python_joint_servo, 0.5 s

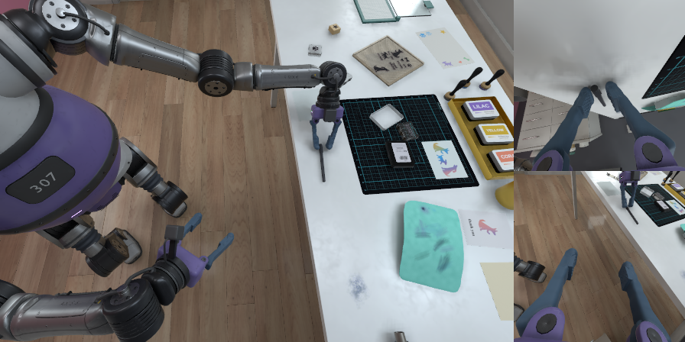R joints 54 -7 -43 65 -104 76 -52, 520 166 150, -15 80 -59, 99 16 -2, 70. L joints 46 39 22 34 -135 91 88, 561 597 18, 40 -46 -79, 75 66 0, 22. Torso joints 178. Camera 669 141 706, -27 33 -91, 76 65 0
right.servo_j([0.940, -0.117, -0.747, 1.127, -1.824, 1.333, -0.909])
right.gripper.move(0.070)
left.servo_j([0.803, 0.672, 0.392, 0.585, -2.362, 1.594, 1.545])
left.gripper.move(0.022)
torso.move(0.178)

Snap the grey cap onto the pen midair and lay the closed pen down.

right.servo_j([0.940, -0.117, -0.747, 1.126, -1.824, 1.333, -0.910])
left.servo_j([0.792, 0.691, 0.408, 0.709, -2.353, 1.698, 1.617])
left.gripper.move(0.049)
